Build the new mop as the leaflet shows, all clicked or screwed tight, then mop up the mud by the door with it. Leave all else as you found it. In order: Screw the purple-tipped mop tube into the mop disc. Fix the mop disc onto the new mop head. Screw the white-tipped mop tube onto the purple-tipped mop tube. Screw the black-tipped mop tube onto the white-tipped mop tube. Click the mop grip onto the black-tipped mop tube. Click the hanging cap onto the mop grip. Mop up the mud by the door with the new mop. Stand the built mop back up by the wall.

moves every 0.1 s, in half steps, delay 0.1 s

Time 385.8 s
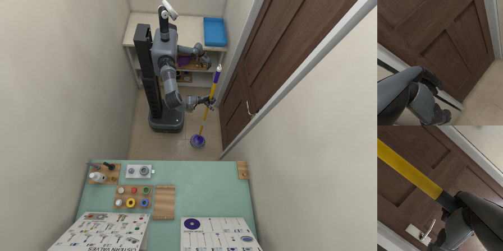C564 R577772430583500444556503583032t517490623i524539566m506539566r487536560e492702389 L564806570500600500404500528044t517483623i526423624m506423625r485422621e459772607

hold
hold
hold
hold
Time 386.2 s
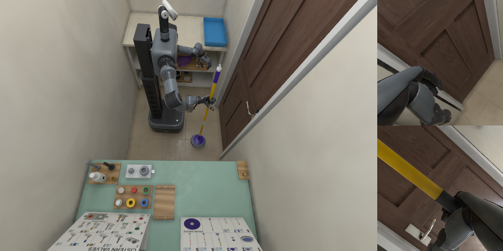C564 R577772430583500444556502583033t517490623i524539566m506539566r487536560e492702389 L564806570500600500404500528044t517483623i526423624m506423625r485422621e459772607

hold
hold
hold
hold
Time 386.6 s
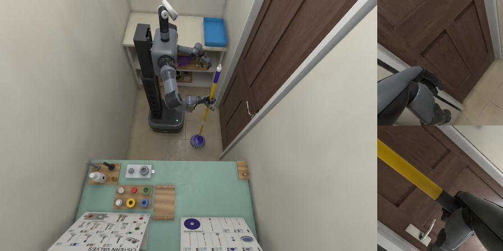C564 R577772430583500444556503583032t517490623i524539566m506539566r487536560e492702389 L564806570500600500404500528044t517483623i526423624m506423625r485422621e459772607

hold
hold
hold
hold
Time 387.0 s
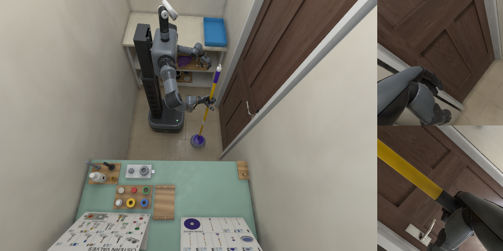C564 R577772430583500444556503583032t517490623i524539566m506539566r487536560e492702389 L564806570500600500404500528044t517483623i526423624m506423625r485422621e459772607

hold
hold
R516468528
R534438554
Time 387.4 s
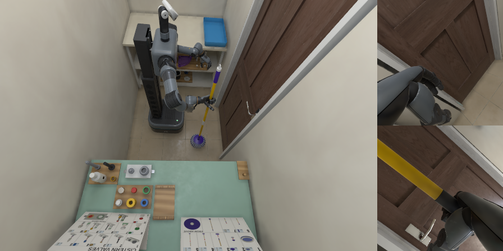C564 R578770432582499443557503582032t517490623i524539566m506539566r487536560e492702389 L564806569500600500404500528044t517483623i526423624m506423625r485422621e459773607

R541424569502496501500
R540424569e524488510
R538424566502498501500e534488512
R539426564502498501500
